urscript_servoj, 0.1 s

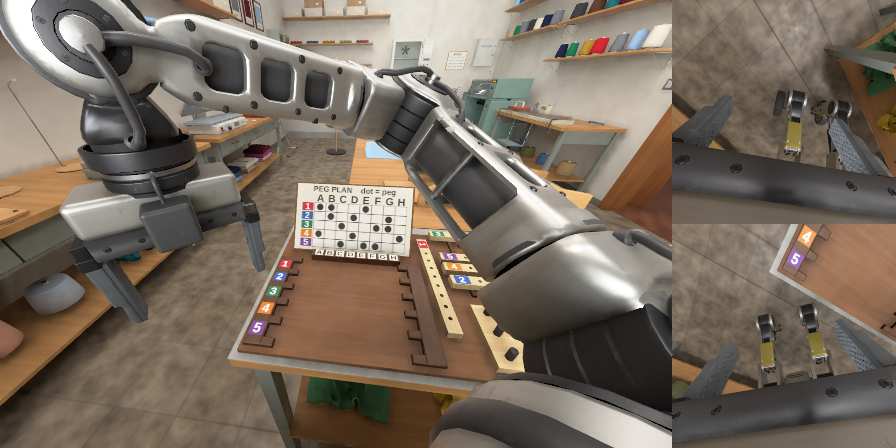R joints 109 22 -80 107 -68 101 -91, 341 -36 247, 0 0 -100, -1 -100 0, 110. L joints -29 129 39 127 120 -74 55, 333 228 183, 0 0 -100, 0 -100 0, 110. Torso joints 345. Base. Head -36 33. Camera 112 -52 438, 68 -49 -55, -59 -81 0
servoj([1.9063, 0.3923, -1.3934, 1.8742, -1.1786, 1.7550, -1.5823]) # right
rq_move(0) # right
servoj([-0.5034, 2.2458, 0.6875, 2.2136, 2.0878, -1.2875, 0.9585]) # left
rq_move(0) # left
set_torso([0.345])
set_base([0.000, 0.000, 0.0000])
set_head([-0.6283, 0.5771])

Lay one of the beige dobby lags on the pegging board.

servoj([1.8999, 0.4430, -1.3959, 1.8787, -1.1843, 1.7544, -1.5610]) # right
